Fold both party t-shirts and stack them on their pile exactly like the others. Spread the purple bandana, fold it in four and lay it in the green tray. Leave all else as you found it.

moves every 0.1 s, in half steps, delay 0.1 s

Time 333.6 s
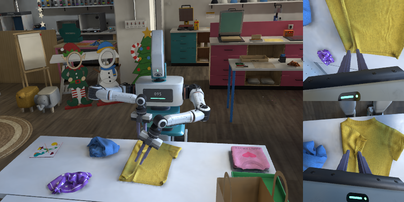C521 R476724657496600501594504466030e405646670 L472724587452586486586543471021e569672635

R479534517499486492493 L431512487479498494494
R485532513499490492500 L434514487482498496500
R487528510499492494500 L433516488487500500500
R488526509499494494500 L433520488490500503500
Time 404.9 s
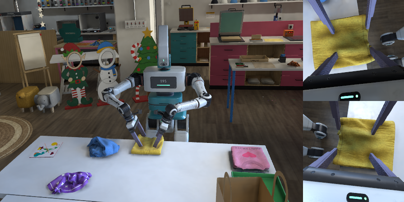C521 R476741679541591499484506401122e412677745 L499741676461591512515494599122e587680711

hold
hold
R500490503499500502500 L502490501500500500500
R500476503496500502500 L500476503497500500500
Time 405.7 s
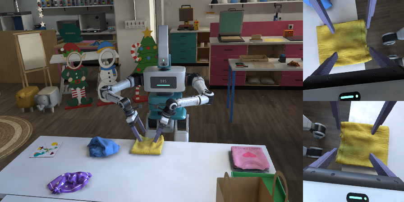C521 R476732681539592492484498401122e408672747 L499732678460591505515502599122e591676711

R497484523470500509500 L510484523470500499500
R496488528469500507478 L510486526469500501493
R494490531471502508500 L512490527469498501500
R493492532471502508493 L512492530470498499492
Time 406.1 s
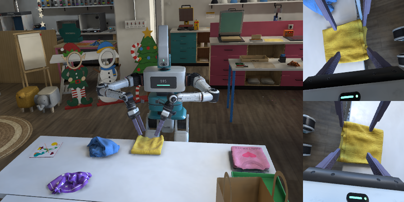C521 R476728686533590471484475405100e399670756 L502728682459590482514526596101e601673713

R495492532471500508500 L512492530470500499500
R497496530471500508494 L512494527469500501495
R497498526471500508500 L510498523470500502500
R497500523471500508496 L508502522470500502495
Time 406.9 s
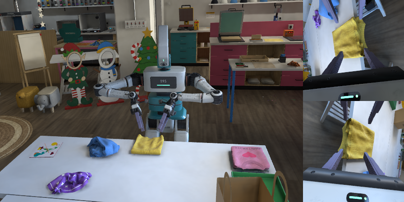C521 R475729699522570432488433427078e390675772 L506729694458570442511567573079e608678716

R499528517468500505500 L504526518468500503500
R499530514469502507496 L502528517468500503495
R499528512468502508500 L504528511469498504500
R499524507467502507500 L504528508469498504500
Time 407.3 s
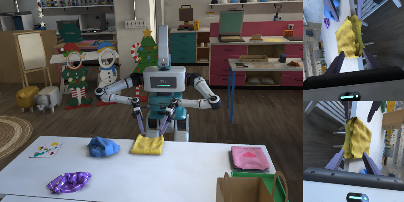C521 R474735703519553418491417444070e390685777 L507735698457553427509583555070e606688717

R499524504468500505500 L502526504468498503500
R500526503468500505500 L500526503468500505500e482542514
R500524503469500504500 L500526503471500505500
R502522501475500503500 L502522501475500503500
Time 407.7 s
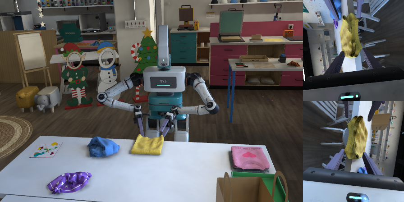C521 R474742704516533407495406466070e393696781 L508742699456532416505594534070e602699721

R500518500479500504500 L500516500480500502500
R500512500485498503500 L498514499486500502500
R500506500 L500508500
hold
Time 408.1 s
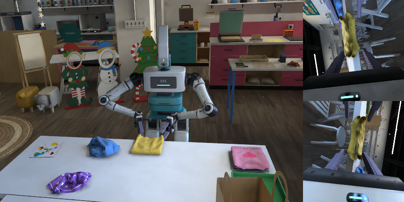C521 R474745704516520403497402479070e395702783 L508745699455520413503598521070e600705723

L501500498500500500500
hold
R500500497500500500506 L498500499500500500506
R497502488 L495502491
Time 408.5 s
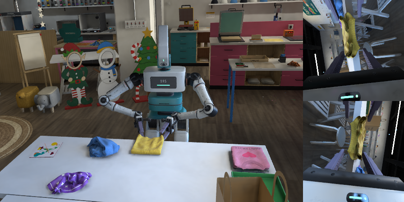C521 R474745704516520403497402479070e395702783 L508745699455520413503598521070e600706723

R493502477 L489504479
R492502471e501492486 L491502470
R495502468e504492482 L494500465
R495500468 L496500466
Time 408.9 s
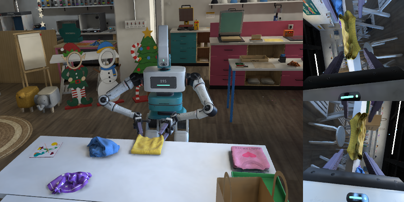C521 R473746699516520403497402479076e395702781 L506746694455520413503598521076e599705723

R495498471500502500486 L497500472500500500487
R498494483 L498494483
R499486494500500500470 L499486494500500500471e499486492
R498482499 L500482500
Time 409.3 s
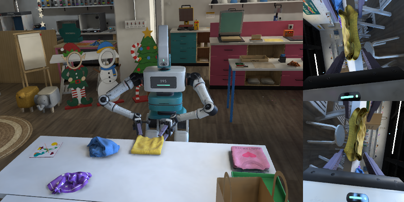C521 R472745694516520403497402479064e396701779 L505745689455520413503598521055e600702722

R500482500500500500490 L499482502500500500490
R500484500500500500490 L500484497500500500487
R500484497500500500485 L500484497500500500490
R499488494 L500486497
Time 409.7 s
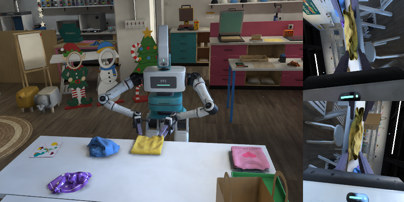C521 R472741694516520403497402479029e395699779 L505741689455520413503598521027e600700720

R499490494500500500497 L499490494500500500497
R499494492 L499494489
R499496489498500499496 L499498489500500500497
R499498489 L499500489
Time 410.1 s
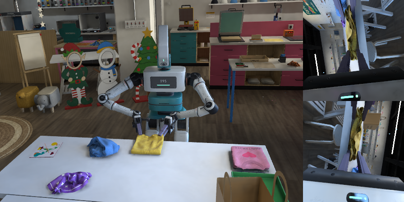C521 R472739692516520403497402479022e395698779 L505739687455520413503598521021e600699720

R499502492500500500490 L499502492500500500490
R499504494500500500490 L501502496500500500490
R500504500500500500494 L500504500500500500494
R500502500500500500494 L500504500500500500494
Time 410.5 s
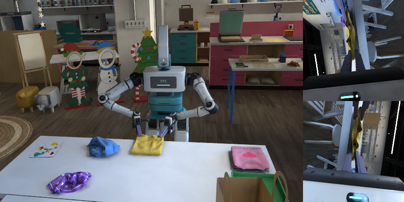C521 R472739690516519403496402480008e395698778 L505739686455520413503598521008e601698720

R500502500
R500500500 L500500500
hold
hold
R500490497504500501500 L500490497503500500500
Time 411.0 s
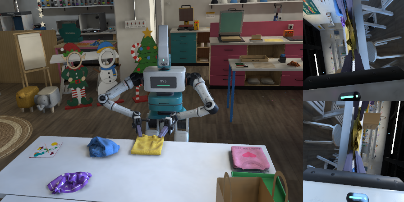C521 R472740691516519403496402480008e395698778 L505740686455520413503598521008e600699720

R499478494507500501500 L499478494506500499500
R497468490511500499500 L499468489511500499500e507466488
R497460485512500497500 L498460486514500498500e510456485
R498452480515500497500 L496450482517500498500
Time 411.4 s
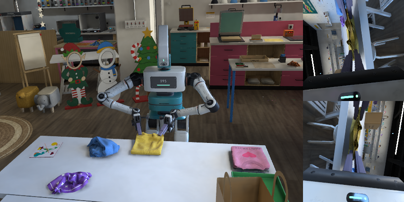C521 R471734689516526405496404473008e394695778 L505734684455525414504596527008e602695718

R497448478520500498500e490448480 L497448478518500496500
R495448473520500498500e492444478 L495448473518500496500
R495452471520500498500 L495452471520500498500
R495454468520500498500 L495452468520500498500
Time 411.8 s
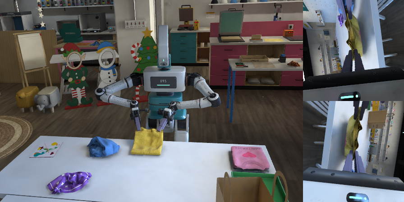C521 R470723683517538409494408461008e391684774 L504723679456538419506592539008e604683715

R496454466520500498500 L496452466520500498500
R496454466520500498500 L496454466520500498500
R495452468520500498500 L497454465520500498500e502442497
R495454468521500496500 L497454465520500498500
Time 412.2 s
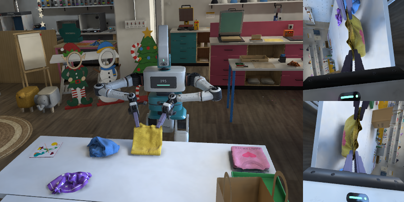C521 R469712676518551416492415448008e391674769 L502712671457551425508585553008e606671714

R497454468521500496500 L497452468521500496500
R497454468521500496500 L496454469521500496500
R496452469521500496500 L496454469521500496500
R498452473522502497500 L499452472522500497500
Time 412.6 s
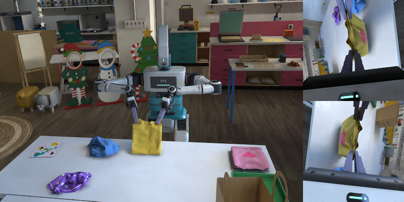C521 R468701668519562424490425435008e394664764 L502702664459563434510575565008e605659714

R502448478522502497500 L503448477522500497500
R509444489521500496500e525456474 L507444488522500497500
R511442499521500496500 L510442500521500499500
R513442505521500496500 L513442505520500498500
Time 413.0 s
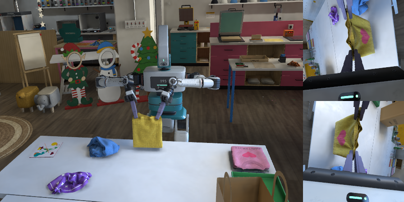C521 R469689665521574436488437424008e399655758 L502690659460574446512563577008e602651714

R518444509520500498500 L517444508520500498500
R523448516520500498500 L522448517520500498500
R527452524518500496500 L526452525518500496500e500468510
R528464532514500498500 L528464532512500497500e510470513
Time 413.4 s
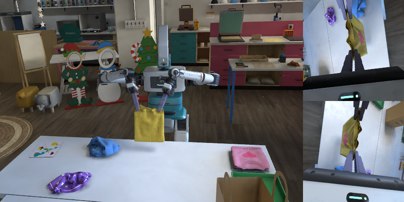C521 R474677667523582448487450415008e406647752 L507677662461582458513550585008e600645715

R524478537510500500500 L527478537510500497500e517484511
R520488533506500499500 L523488533
R514494524 L514494524504500498500
R506498512503500500500 L509498512
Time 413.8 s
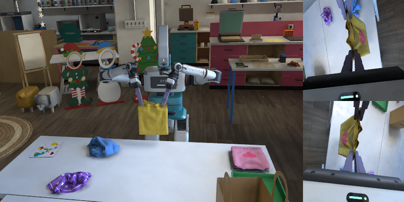C521 R479673675524585453486455412008e409642751 L512673670463585462514545588008e604641717

R502500504 L502500504
L500502500502500501500
hold
hold
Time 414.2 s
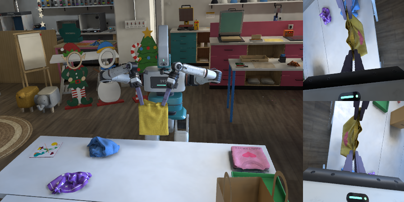C521 R479672676524586454486456411008e409642751 L513673671463585464514544589008e605641718

hold
hold
hold
hold
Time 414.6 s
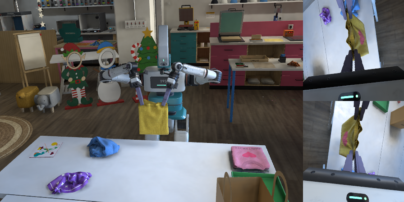C521 R479673676524586454486456411008e409642751 L513673670463585464514544589008e605641718

hold
hold
hold
hold
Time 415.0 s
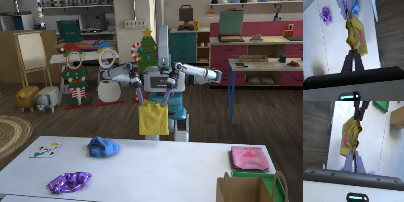C521 R479673676524586454486456411008e409642751 L513673670463585464514544589008e605641718

hold
hold
B500500502
B500500507
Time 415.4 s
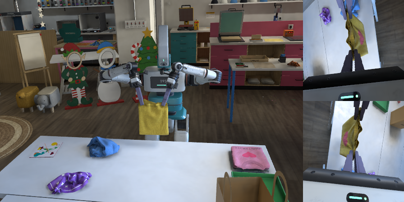C521 R479673675524586454486456411008e409642751 L513673670463585464514544589008e605641718

B501500515
B502500524
R503500500 L503500500 B502500532
R503500500 B502500539
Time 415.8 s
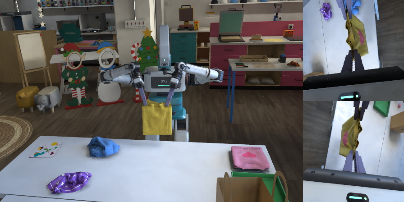C521 R487673673526586455491456411008e412642745 L520673670465585462509544589008e609641721

B502500546
B503500553
B504500559
R503500500 B504500564
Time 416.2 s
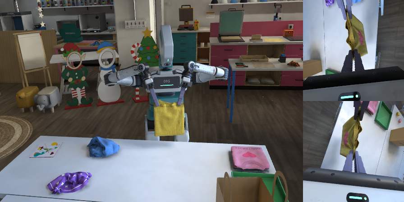C521 R508673668533586460505456410008e422642730 L541673670471585457495544590008e620641733

L503500500500498500500 B504501568
B504501572
B504500576
B504500578
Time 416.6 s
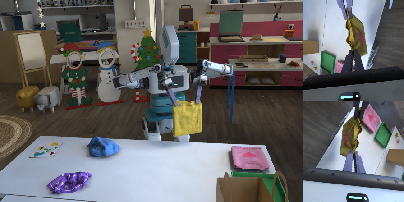C521 R539673666541586468524456413008e441642708 L571673676481585451476544586008e634641754

B504500580
B505500581
B505500580
B505501579
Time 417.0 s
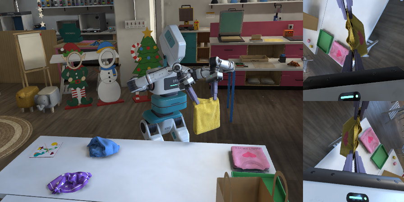C521 R573673673547586479545456422008e467642690 L602673690494585448455544578008e643641781

B504501578
B504500576
B504500572
B504500568
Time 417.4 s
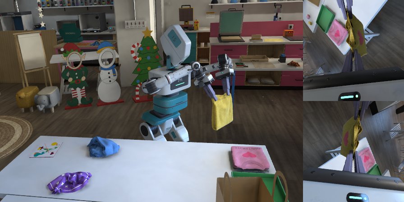C521 R603673687551586491562456435008e497642678 L628673710506585448438544565008e646641809

B504500564
B503500558
B503501552
L498498499 B502501545
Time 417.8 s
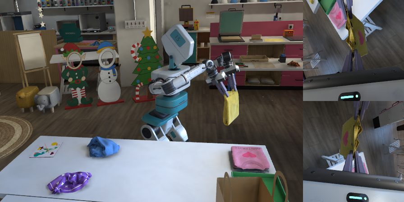C521 R625673703551586501573456448008e524642674 L644673731516585450427544552008e644641832

R498500499 B502500538
L498500499 B502500531
B502500524
B501500516
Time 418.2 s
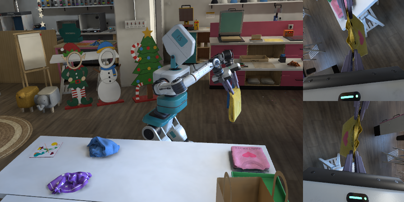C521 R636673714551586506579456456008e540642674 L652673744522585452421544543008e640641846

R498500499 L498500499
B503500501
B511500500
B521500501
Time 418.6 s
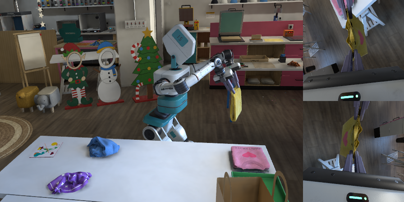C521 R638672716551585507579456458008e544642674 L653672746523585453421544542008e639641848

R504502498 B532500501
B541500501
B548500501
B554500501
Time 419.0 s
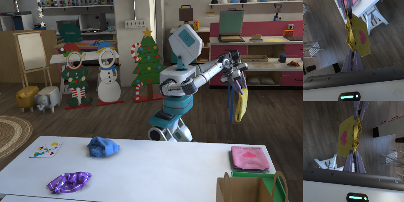C521 R652673709551586508579456458008e556642668 L667673739523585453420544541008e650641843

B560500501
B564500502
B566500502
B566500502
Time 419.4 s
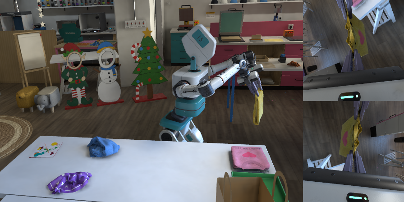C521 R677673697551586508580456458008e579642656 L692673727523585453420544541008e673641831

B565500501
B563500501
B559500502
B553500502
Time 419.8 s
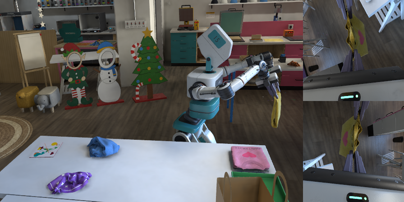C521 R703673685551586508580456459008e606642643 L718673715523585453420544541008e699641818

B546500501
B539500501
B530500501
B521500500
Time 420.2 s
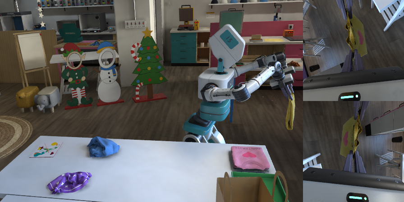C521 R721673676551586508580456459008e626642634 L736673706523585453420544541008e718641809

B511500500
B503500498
B500500492
B500500484
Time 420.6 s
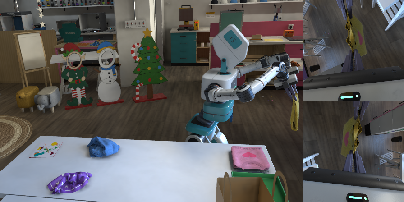C521 R724673674551586508580456459008e631642631 L739673704523585453420544541008e723641807

B502500476
L500500497 B503500467
R498500499 B504500459
L498500499500502500500 B504500452
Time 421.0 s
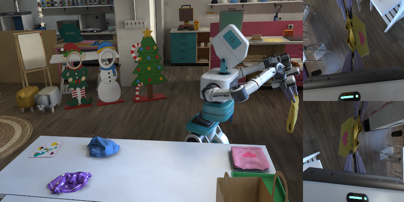C521 R717673665552586504576456452008e622642630 L735673693519585451424544547008e727641798

R498500499 L498500499 B504500446
B505500440
B505500435
R498500499 B505500430
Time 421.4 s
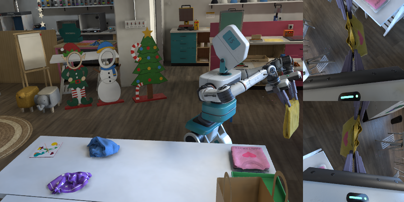C521 R701673646551586495567456440008e603642629 L723673671510585449434544561008e734641777

B505499426
R498498499500502500500 L498498499 B506499423
B506500421
R500500500 L500500500 B506500420
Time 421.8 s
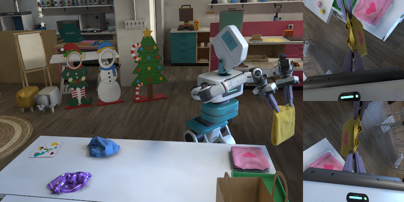C521 R675673627549586483550456426008e576642633 L703673646498585448449544574008e738641748

B506500420
B506499420
B506499421
B506500424
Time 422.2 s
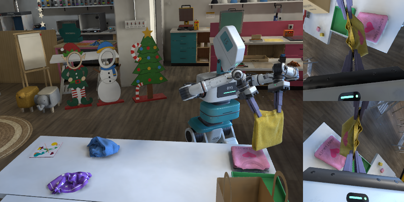C521 R643673614543586471530456415008e549642644 L675673625485585450469544584008e734641715

B505500428
R502500501 B505500432
B505500436
B505500442
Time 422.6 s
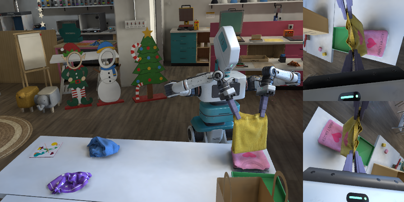C521 R613673609536586462511456411008e527642660 L647673614474585455489544589008e723641687

B504499448
R503500500 B503499455
L502500501 B503500462
B502500470
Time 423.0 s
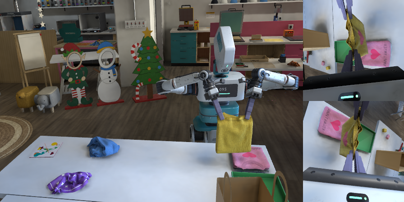C521 R592673610530586457497456410008e514642674 L625673609468585459502544590008e712641669

R503500500500500500500 L503500500 B502500479
B501500487
L503498500
hold
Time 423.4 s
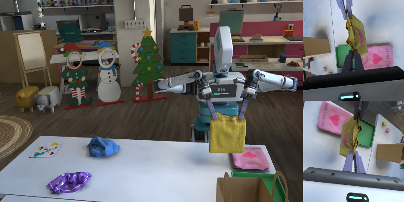C521 R584673611527585456492456410008e509642680 L618673608465585461508544590008e707641662

hold
hold
hold
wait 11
R508500506 L509500505
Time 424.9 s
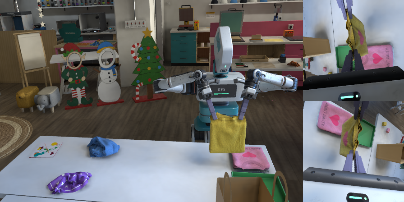C521 R585673611527586456492456410008e509642680 L618673608465585461507544590008e707641662

R520500513 L520500510
R531500522503502500500 L529500518503502500500
R537500527 L537500521
R544500532503502500500 L543500526503502500500
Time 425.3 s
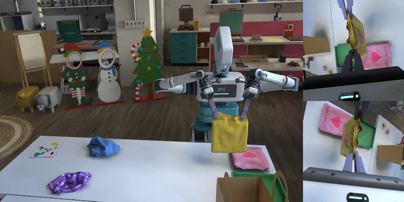C521 R589673613527586456492457410008e511641679 L622673610465586462508543590008e710642663

R547500534503502500500 L547500531503504500500
R550500537503502500500 L548502533506504499500
R549502538503504500500 L547504534
R546502539503504500500 L546502536504502498500
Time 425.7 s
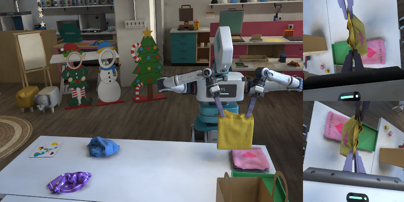C521 R599673621526587458490459409008e516639677 L632673616464586465510541591008e720644668

R545502540503502500500e528478494 L546502536504504498500
R546502541503502500500 L546502536506504499500
R546504541506502499500 L544504537
R545504540506502499500 L543506539506504499500e537508537
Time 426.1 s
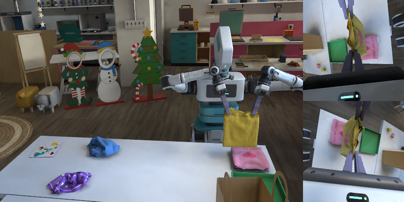C521 R609674629525587459488460409008e522635675 L643673624464588468512539592008e728647674

R544508542506502499500 L544510542
R542516543507502498500 L541516542507502498500
R539524541507502498500 L539524541507502498500
R533528536507502498500 L533526536507502498500
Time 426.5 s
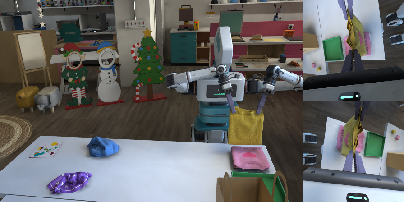C521 R619676639525589462486464408008e530632673 L652676633464589471513535593008e737649683

R528526532507500498500 L527526534
R519522525 L520522526504502498500
R512516517503500500500 L515514517
R508508509 L507506508503500500500
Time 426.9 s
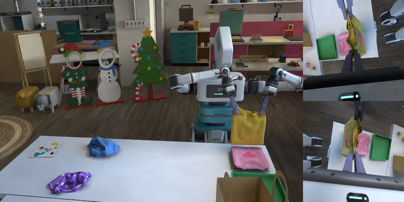C521 R626681646526590465485468406008e534633671 L659681640465590475515532594008e742653689

hold
L500502500
hold
hold
